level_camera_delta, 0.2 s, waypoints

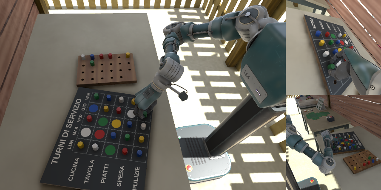R 56 668 368, 1 100 0, -84 0 -55, 17, tips 15 31 124, 23 63 125, 7 63 125, -10 43 56, -22 42 51. Base. Camera 715, 6 82 57, 100 -7 0

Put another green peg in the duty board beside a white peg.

R500483501500500500511t500493500i500507500m500507500r500499502l500499502
